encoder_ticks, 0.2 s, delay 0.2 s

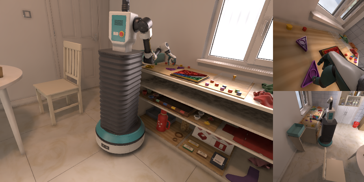R joints 25 1 87 -35 -95 63, 509 -335 873, 1 -1 -100, 32 -95 1, 25, tips 14 19 124, 16 75 126, 6 43 74, -9 40 66, -21 39 59. Torso joints 360. Base. Camera -1129 -728 1215, 82 41 -40, 47 -88 7
2331,2056,3036,1650,970,2766,25,14,19,124,16,75,126,6,43,74,-9,40,66,-21,39,59,360,0,0,2048

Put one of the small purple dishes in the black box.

2324,2055,3019,1647,989,2782,25,15,19,124,15,75,126,6,44,73,-10,40,66,-21,39,59,360,0,0,2048
